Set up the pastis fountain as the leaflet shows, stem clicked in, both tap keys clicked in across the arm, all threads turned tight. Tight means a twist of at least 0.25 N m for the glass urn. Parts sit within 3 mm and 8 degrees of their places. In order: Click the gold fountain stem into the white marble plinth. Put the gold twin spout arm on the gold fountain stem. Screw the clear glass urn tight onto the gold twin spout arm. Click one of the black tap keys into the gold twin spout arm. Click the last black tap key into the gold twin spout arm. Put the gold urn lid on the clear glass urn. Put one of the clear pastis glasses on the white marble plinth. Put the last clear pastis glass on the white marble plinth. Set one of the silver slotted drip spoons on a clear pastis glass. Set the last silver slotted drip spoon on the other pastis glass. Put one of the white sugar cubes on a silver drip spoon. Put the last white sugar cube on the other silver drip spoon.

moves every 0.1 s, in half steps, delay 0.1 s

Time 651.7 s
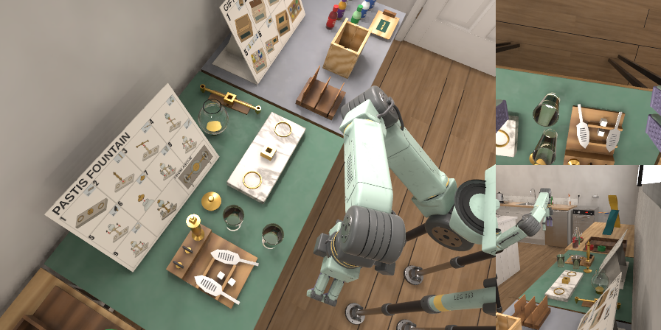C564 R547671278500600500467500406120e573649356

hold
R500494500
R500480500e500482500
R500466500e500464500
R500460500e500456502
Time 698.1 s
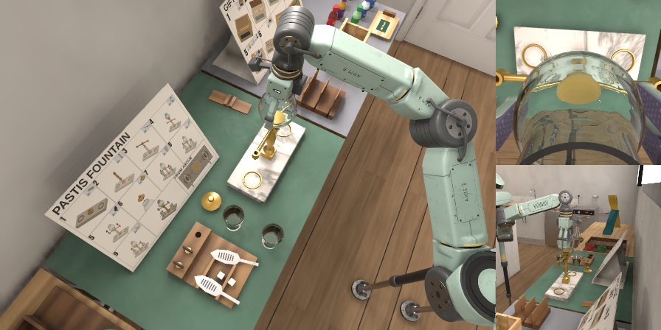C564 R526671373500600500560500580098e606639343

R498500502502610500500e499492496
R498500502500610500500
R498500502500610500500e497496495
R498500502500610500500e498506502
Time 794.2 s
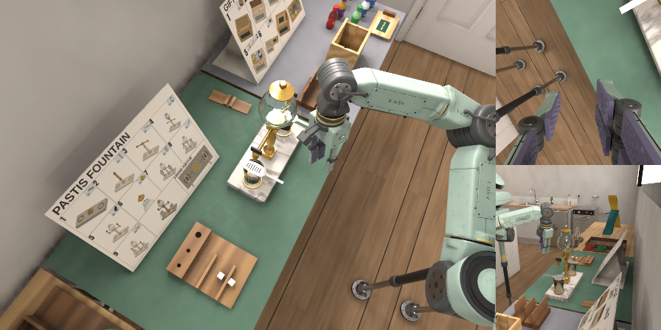C564 R554687343513596475442528576034e633653351

R461512450488462500500e451486499
R460510452487464502500e447496500
R458512453487464502500e440512505
R458514455485462501500e436518504
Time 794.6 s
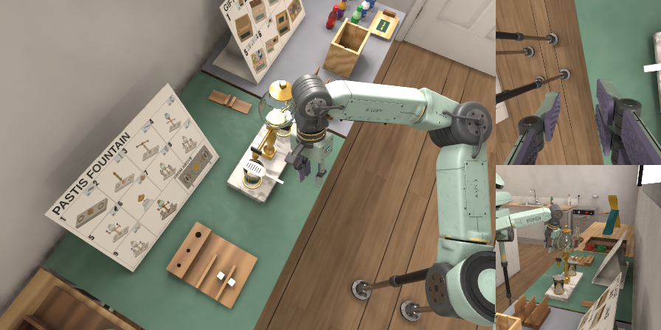C564 R546690333520593470424534555034e621653352

R455514457485462501500e438500496
R453514458485464501500e438496492
R451514460487466504500
R451516460487466504500
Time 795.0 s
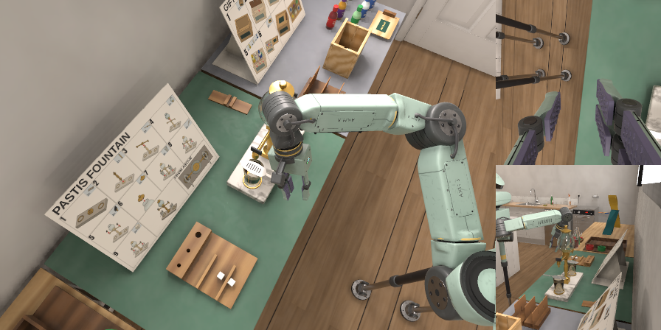C564 R536692324528590467412538529034e608654351

R451518460485464503500e434506485
R450516462485464505500e434500481
R446516461485464505500e430510481
R446520461485464505500e431514479
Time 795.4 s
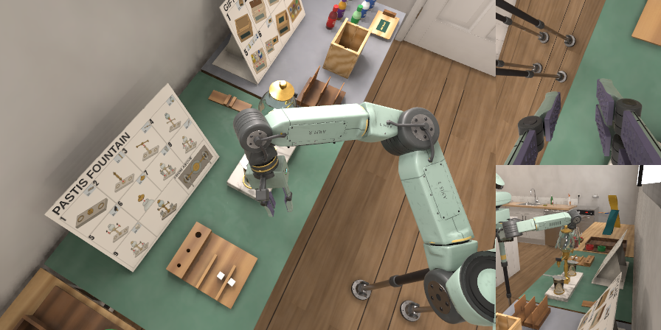C564 R525696316534587466407537501034e593656347

R447524459485464505500e434506473
R447522459484466507500e436508471
R447522459484466507500e437508468
R445526459484464509500e436508463
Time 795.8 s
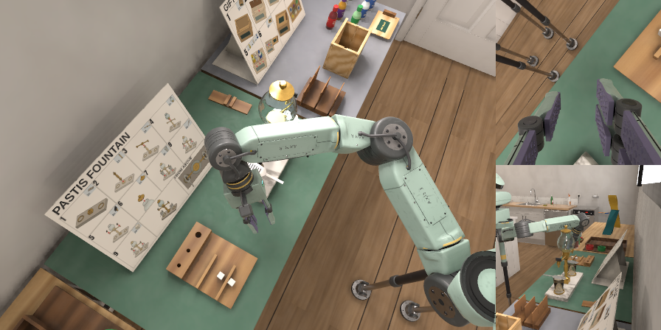C564 R514701307540585465409532473034e579658341

R445530459484466509500e438512462
R445530459484466509500e437512457
R445532459484466509500e437518455
R445534459484466509500e440518452
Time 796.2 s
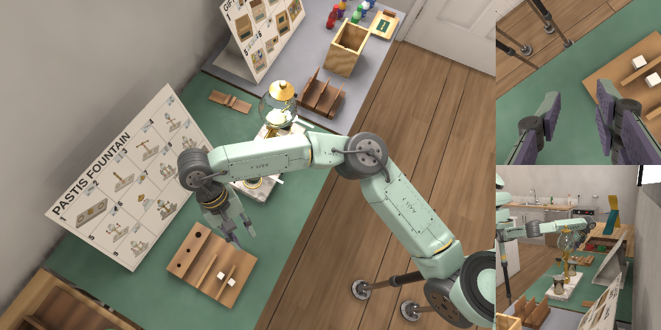C564 R503707299544583466418522448034e565661332

R445536459482466509500e443518446
R447534459482466511500
R449532460484468511500
R451532460484468509500e447522435
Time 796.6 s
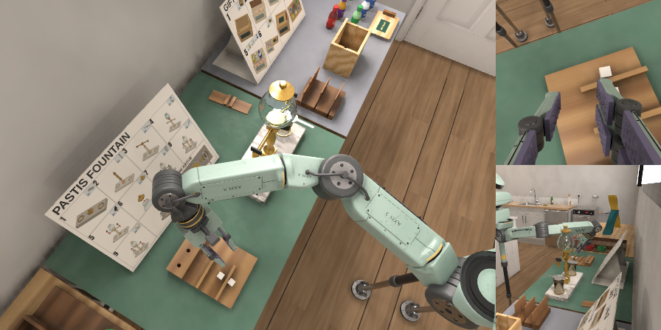C564 R491714290547582466433508427034e552666320

R459526468486474508500e460514441
R470516476489482506500e468512453
R486508489495492503500
hold
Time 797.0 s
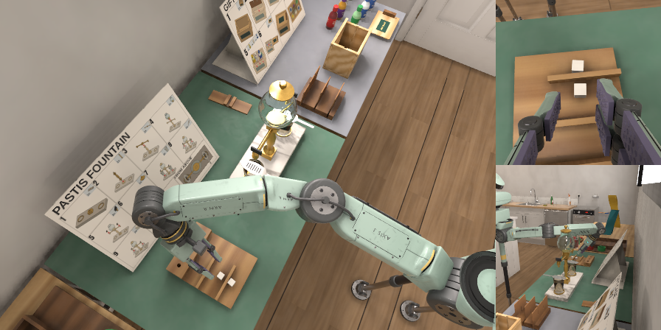C564 R485718285549580466443500418034e545669310

hold
R500500502
hold
R500502500
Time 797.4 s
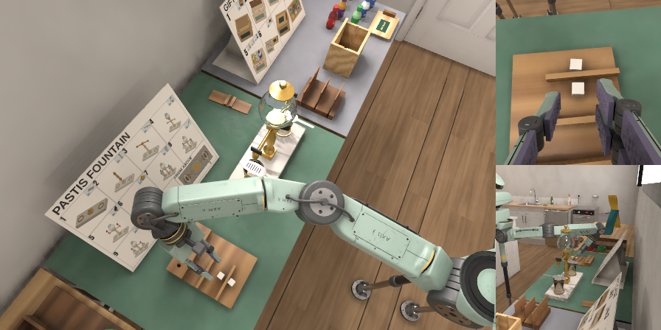C564 R485718285549581467443500418034e545669310

R509516494
R518532489
R523540486500498502500
R521536486
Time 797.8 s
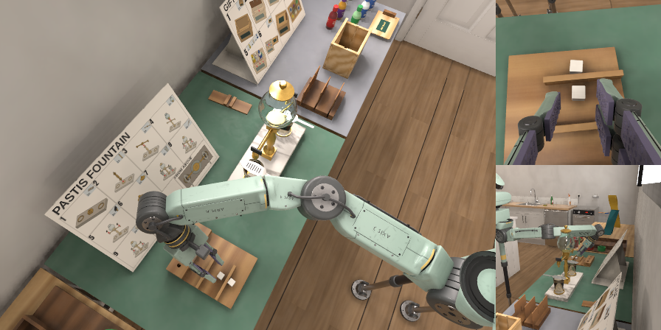C564 R488723283549581467444500417034e548670315

R516528489
R514522492
R507512495
hold
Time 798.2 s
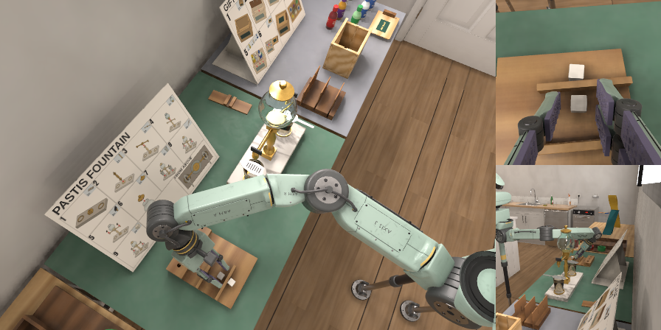C564 R491728281548581467444500417034e550672318

hold
R500500500500500500466
hold
hold
hold
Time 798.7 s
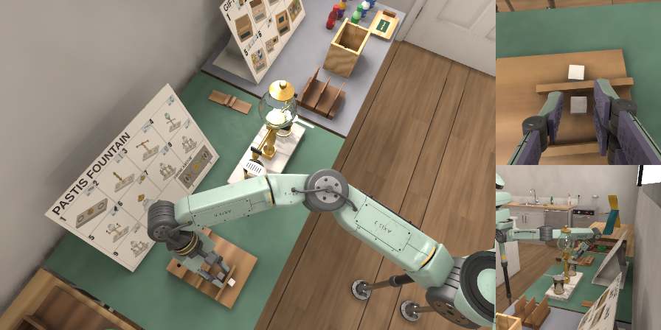C564 R491728281548581467444500417021e550672318

hold
hold
hold
hold
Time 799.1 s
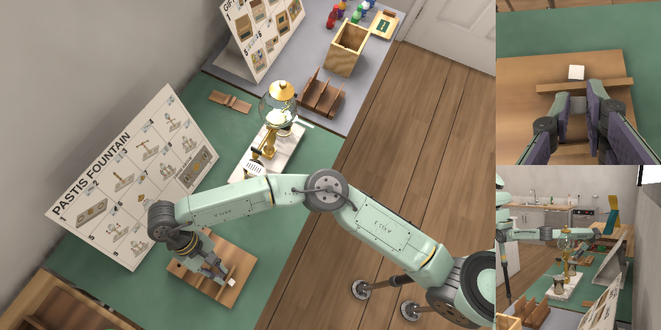C564 R491728281548581467444500417015e550672318

R500498500
R500484500
R500468500
R500458500
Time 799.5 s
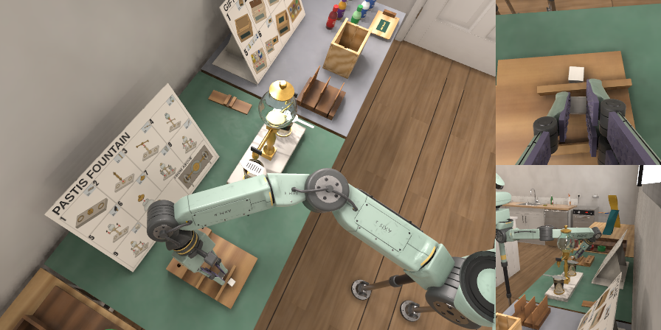C564 R491725281548581467444499417015e550670318

R500460500
R500474500
hold
hold
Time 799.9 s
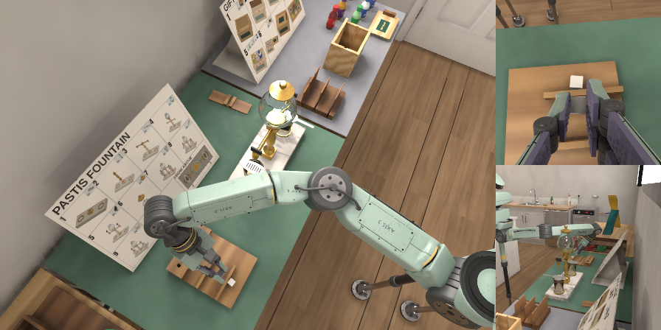C564 R491719281548581467444500417015e550668318

hold
R499496504500510500500
R500490508500520498500
R503484515500530500500
R507482516502536500500e537480542
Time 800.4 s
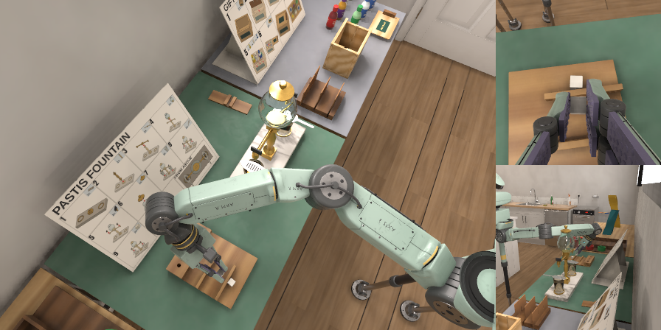C564 R491718282546581463437500423015e553667321

R510482520502540500500e546474547
R513482519500540500500
R515484519500542500500
R517484518500540500500
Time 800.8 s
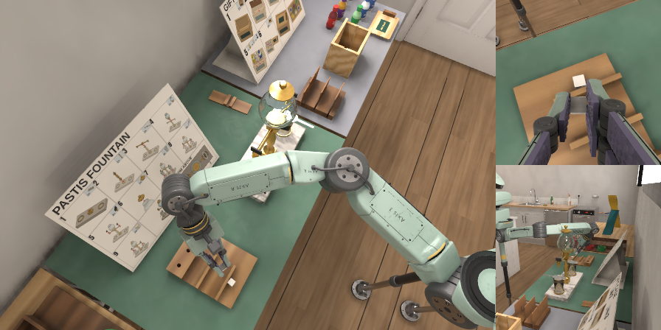C564 R493714286533582453417501444015e563662331

R521484518500540500500
R524484521500540500500
R528484524500540500500e574470539
R528484526500538500500
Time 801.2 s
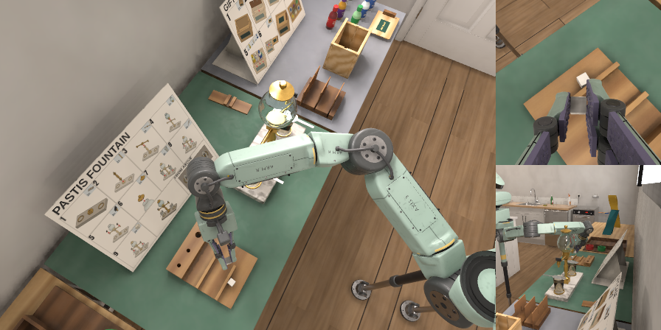C564 R498711290518582446405501470015e577657340

R531484530500540500500
R532484533500540500500e582496538
R534484535500540500500e585500535
R532486537500538502500e584502530
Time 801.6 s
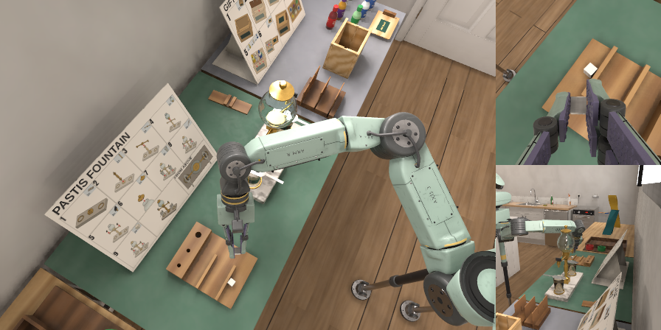C564 R504708296501582443400501498015e594654347

R533484539500540502500e585500524
R535484539500538500500e584502520
R535484539500538500500e582506516
R535484539500538500500e581504512
